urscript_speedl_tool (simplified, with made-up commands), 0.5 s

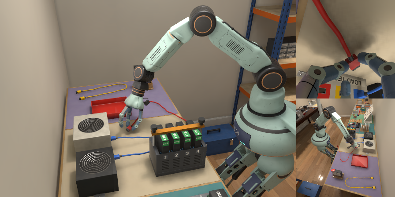R -107 719 1020, -32 89 -33, 32 -22 -92, 32, tips 0 -2 146, 25 16 152, -35 20 147. Base. Camera 757, -1 49 87, 100 2 0

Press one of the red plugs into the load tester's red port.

speedl(in_tool([0.002, -0.001, 0.005, 0.00, 0.00, 0.00]), a=5)
rq_move(225)
set_thumb([0.000, 0.000, 0.000])
set_index([-0.003, 0.000, -0.002])
set_middle([0.000, 0.000, 0.000])
set_base([0.000, 0.000, 0.000])
